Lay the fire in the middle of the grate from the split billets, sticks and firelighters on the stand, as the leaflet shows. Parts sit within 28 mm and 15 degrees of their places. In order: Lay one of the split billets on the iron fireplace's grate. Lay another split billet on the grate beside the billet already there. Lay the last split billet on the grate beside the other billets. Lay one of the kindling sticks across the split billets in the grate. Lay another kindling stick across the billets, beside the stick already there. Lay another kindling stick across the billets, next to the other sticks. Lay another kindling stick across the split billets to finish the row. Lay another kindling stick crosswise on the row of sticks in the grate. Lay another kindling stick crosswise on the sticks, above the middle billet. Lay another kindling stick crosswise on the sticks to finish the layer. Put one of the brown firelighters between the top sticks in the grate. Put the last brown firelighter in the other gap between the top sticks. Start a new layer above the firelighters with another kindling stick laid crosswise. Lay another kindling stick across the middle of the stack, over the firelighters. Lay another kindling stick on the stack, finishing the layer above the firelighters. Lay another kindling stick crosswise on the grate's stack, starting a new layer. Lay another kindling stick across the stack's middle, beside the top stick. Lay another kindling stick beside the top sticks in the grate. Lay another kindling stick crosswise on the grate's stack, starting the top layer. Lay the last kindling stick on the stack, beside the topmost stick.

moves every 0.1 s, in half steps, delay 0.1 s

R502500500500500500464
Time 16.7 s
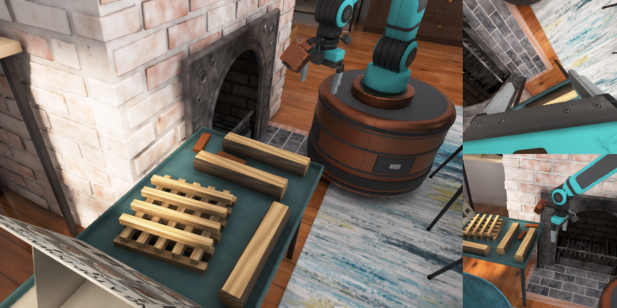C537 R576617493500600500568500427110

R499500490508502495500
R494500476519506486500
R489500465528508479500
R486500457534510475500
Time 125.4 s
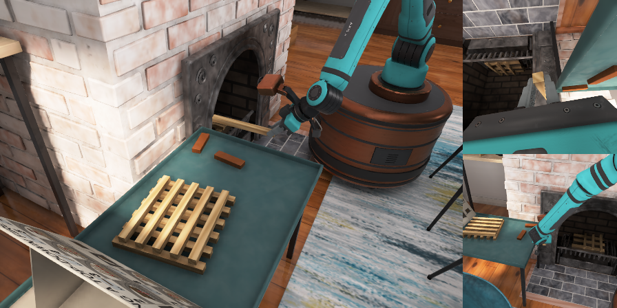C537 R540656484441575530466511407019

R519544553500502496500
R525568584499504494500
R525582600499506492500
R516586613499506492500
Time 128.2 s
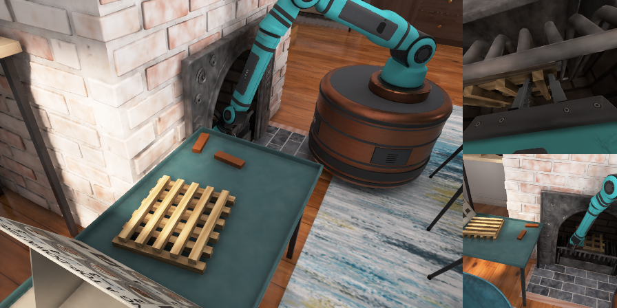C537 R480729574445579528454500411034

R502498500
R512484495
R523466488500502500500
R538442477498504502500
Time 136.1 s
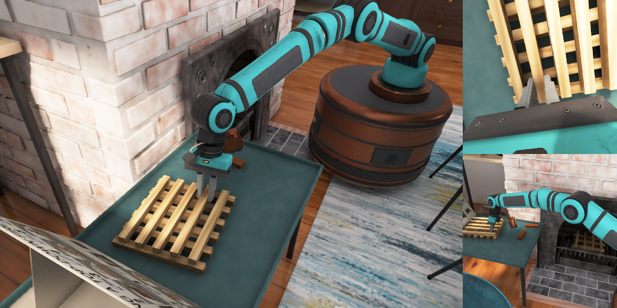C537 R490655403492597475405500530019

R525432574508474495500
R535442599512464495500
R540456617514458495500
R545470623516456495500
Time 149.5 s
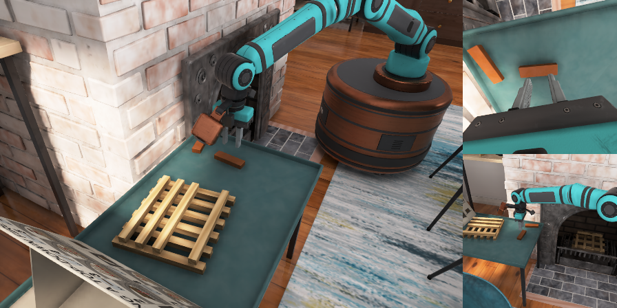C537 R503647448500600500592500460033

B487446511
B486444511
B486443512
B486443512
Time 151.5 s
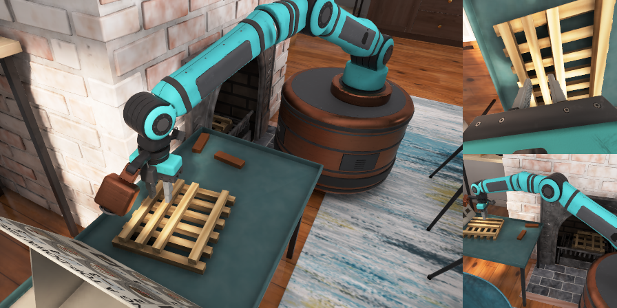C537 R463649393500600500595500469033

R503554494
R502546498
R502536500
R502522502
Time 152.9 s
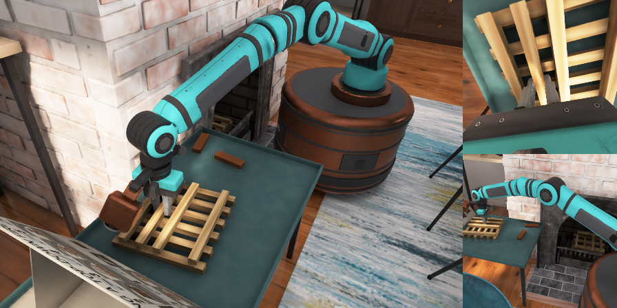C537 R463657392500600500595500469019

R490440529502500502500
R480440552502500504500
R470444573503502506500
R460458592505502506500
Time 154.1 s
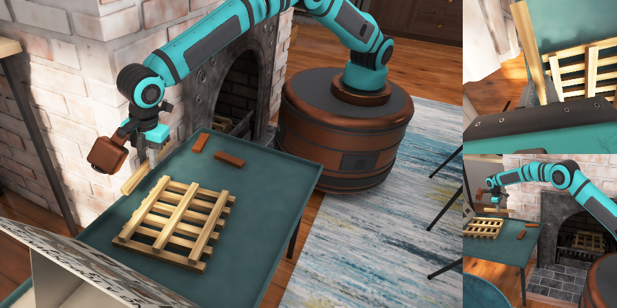C537 R450642419495600503594506467019

hold
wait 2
B501504500
B504511500
B508520500
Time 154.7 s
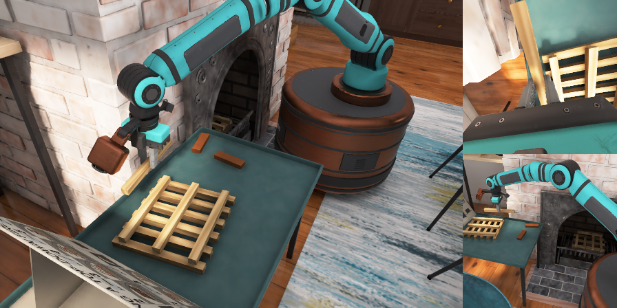C537 R452643420495600503594506467019

B511527501
B513534501
B515541500
B518548500
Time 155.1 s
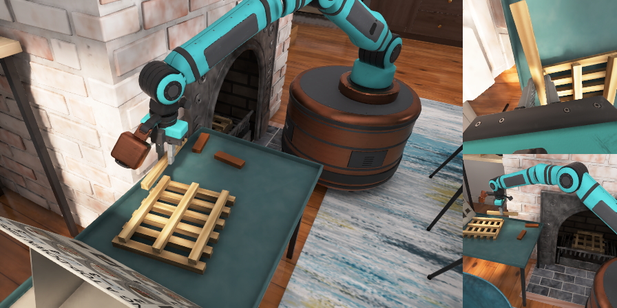C537 R466643427495600503594506467019

B520553501
B521557501
B523561501
B524564501
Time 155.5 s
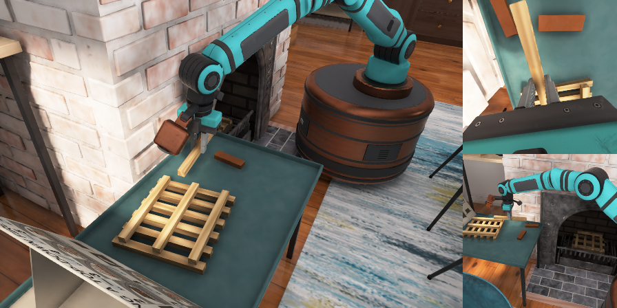C537 R489642439495600503594506468019

B526567501
B527568500
B525566501
B524564501
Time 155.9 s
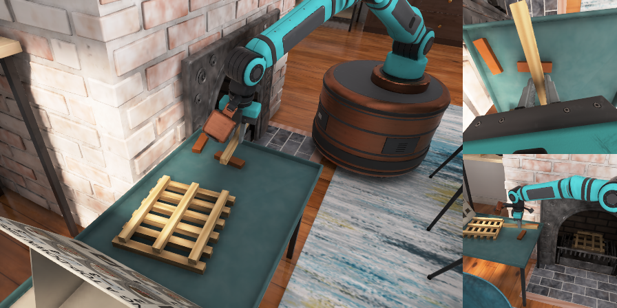C537 R517643452495600503595506468019

B524562500
B521559500
B519556501
B518551502
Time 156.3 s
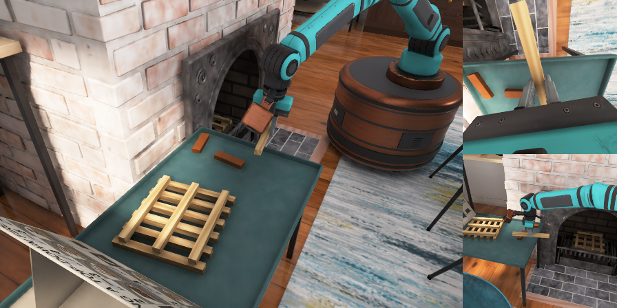C537 R540642467495600503595506468019

B517545502
B517538502
B514531501
B509523500
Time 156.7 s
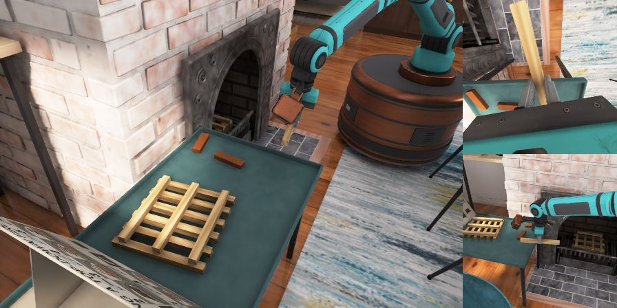C537 R558642474495600503595506468019

B504515500
B501507499
hold
hold
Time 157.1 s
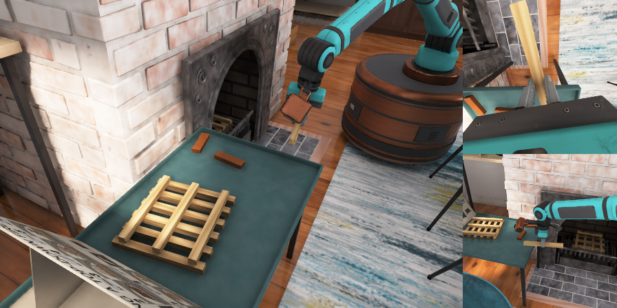C537 R561642477495600503595506468019

hold
hold
R487514531502500502500
R471530561506500505500
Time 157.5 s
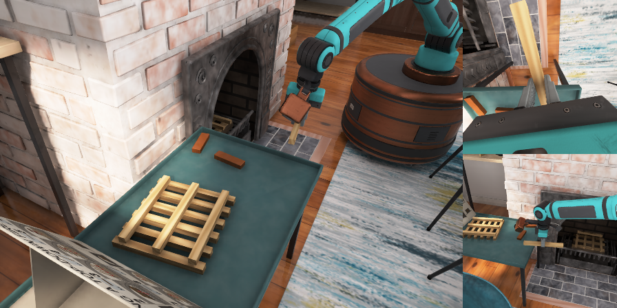C537 R560643478494600503595506468019

R454546594509500507500
R447552611511500509500
R442558621511500509500
R441560624513498511500
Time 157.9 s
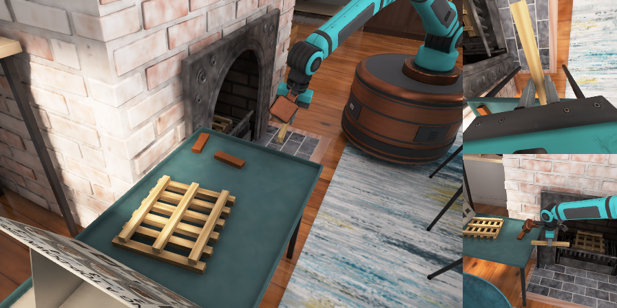C537 R552651494490599508594512469019

R441564624513498511500
R440564622511498513500
R440566622511498513500
R440566620511498513500
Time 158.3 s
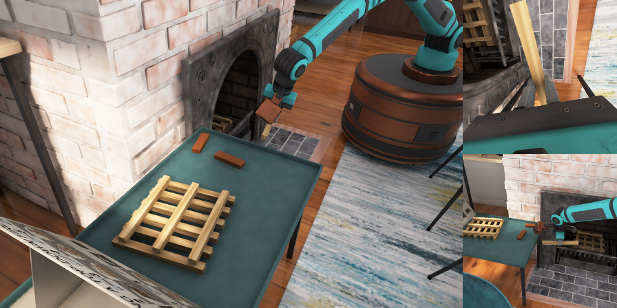C537 R541662515484598515593520471019

R440568620511498511500
R440568620511498511500
R440568620509498511500
R440566620509498513500
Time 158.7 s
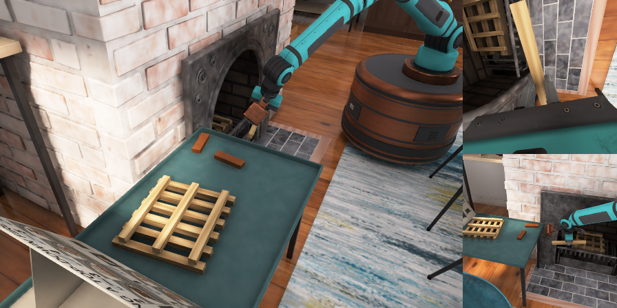C537 R531673534478595520592527473019

R440566618509498513500
R438566618509498513500
R438568616507498513500
R436566616507498513500
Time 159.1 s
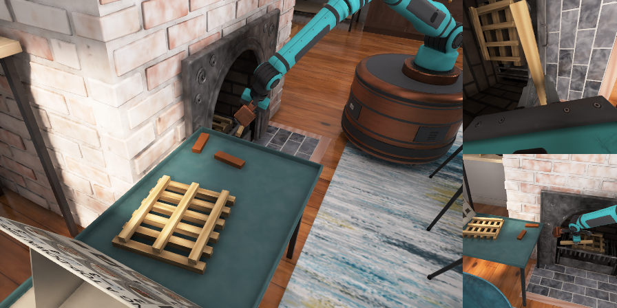C537 R520684554471592524590535476019

R432564614507498513500
R426562613505500514500
R417558610503504516500
R411556604501508516500
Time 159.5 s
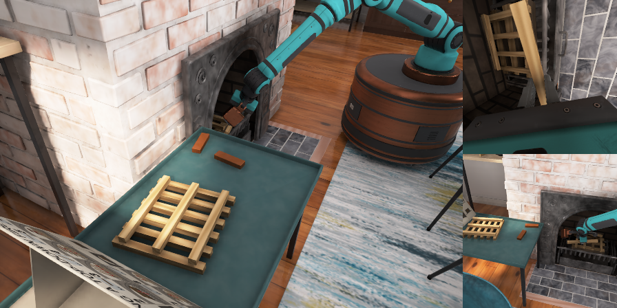C537 R508695573464589527588542477019

R406554599502510518500
R402552597500510518500
R400552595498512520500
R398554595496512520500
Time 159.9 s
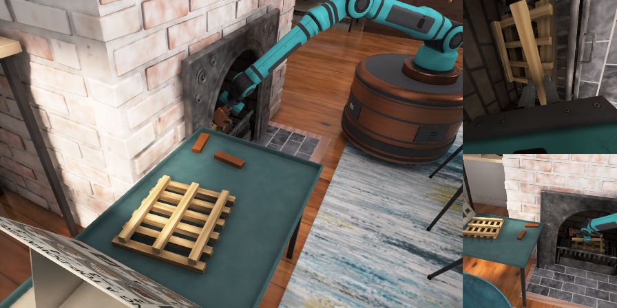C537 R492704589458586529582550471019

R404560591494512521500
R411566588494510519500
R430568574491508515500
R449568559491506511500
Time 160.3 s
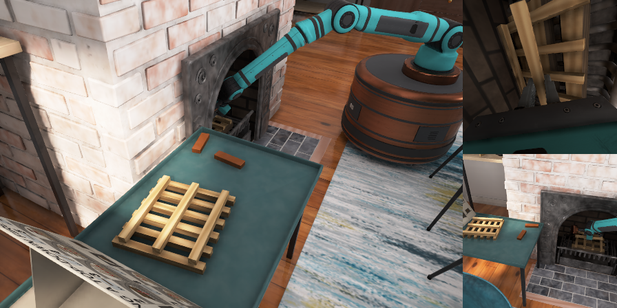C537 R477715604452583529575556464019

R471558535
R485544517496500504517
R497526506
hold
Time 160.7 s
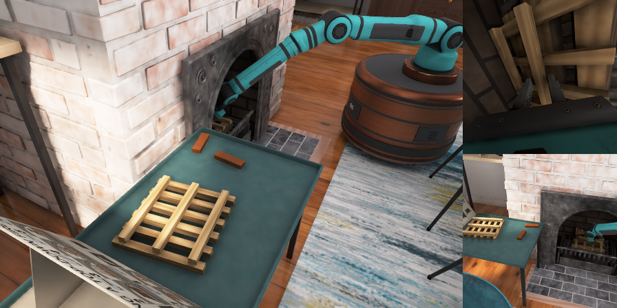C537 R473723608450582527573557462036

hold
R502498498
R511484493
R523466486
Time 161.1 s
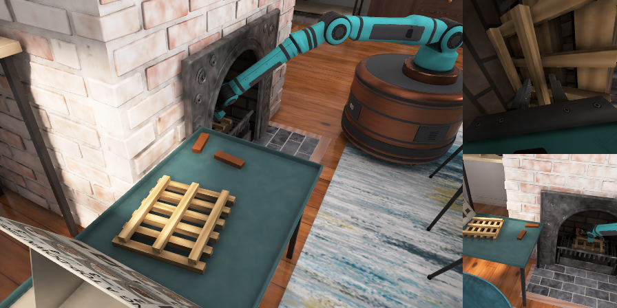C537 R473723608449582527573557462036

R540446470500498500500
R556432455500496498500
R572428433499494494500
R583430420497492492500
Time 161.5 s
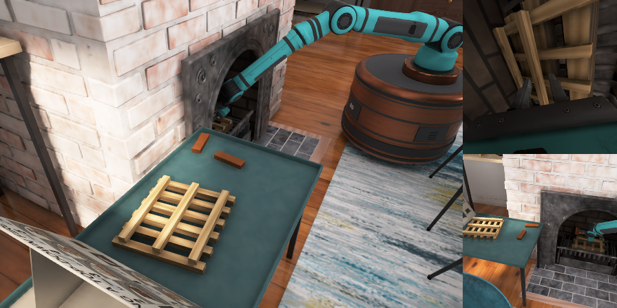C537 R481714601449582526574557463036

R583440414497490490500
R575454421497490490500
R551470445499492492500
hold
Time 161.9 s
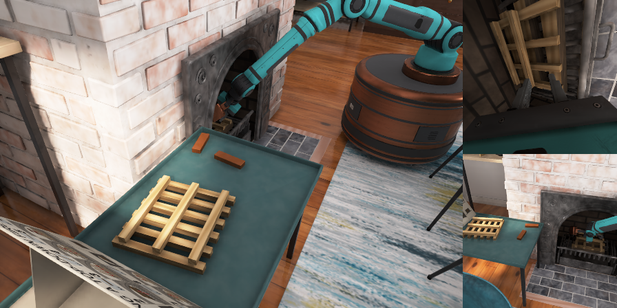C537 R493705589452585522578553467036

hold
R504500498
hold
hold
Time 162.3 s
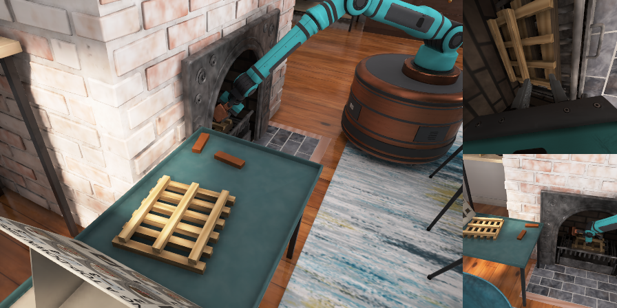C537 R494705587453585522579552468036

hold
hold
R500498500
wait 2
R518490474498496498497
R537480447497492494497
R557466417497490492500
